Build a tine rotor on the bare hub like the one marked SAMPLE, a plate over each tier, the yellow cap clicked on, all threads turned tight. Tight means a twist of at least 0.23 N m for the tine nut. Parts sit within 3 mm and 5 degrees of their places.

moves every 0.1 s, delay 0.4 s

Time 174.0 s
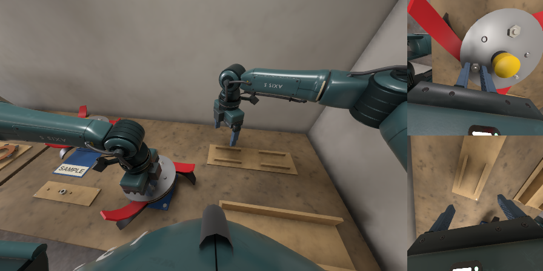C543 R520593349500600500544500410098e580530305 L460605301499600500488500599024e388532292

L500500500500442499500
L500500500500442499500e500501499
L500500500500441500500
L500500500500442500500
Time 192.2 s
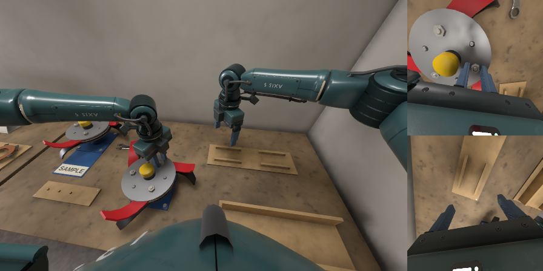C543 R520593349500600500544500410098e580530305 L461604325500600500529500596025e395531298

L500500500500442499500
L501500501501442500500
L500500500501442500500
L500500500500442500500e500497500
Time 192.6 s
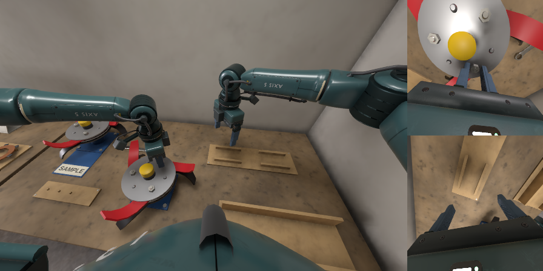C543 R520593349500600500544500410098e580530305 L461604325500600500445500584025e395531298

L500500500500442500500
L500500500501442500500
L500500500501442500500
L500500500500442499500e500500500
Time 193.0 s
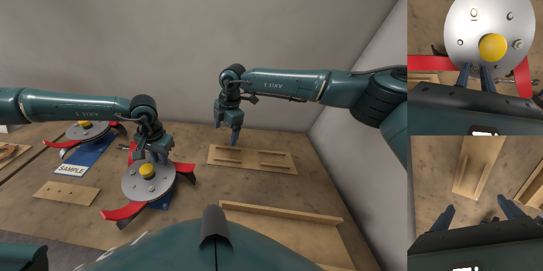C543 R520593349500600500544500410098e580530305 L461604325500600500401500512025e395531298

L500500500500441499500
L500500500500446500500
L500500500500466500500
L500500500500487500500
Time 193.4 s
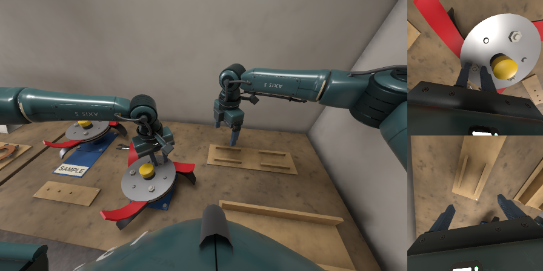C543 R520593349500600500544500410098e580530305 L461604325500600500427500432025e395531298

hold
hold
L500500500500501500488
hold
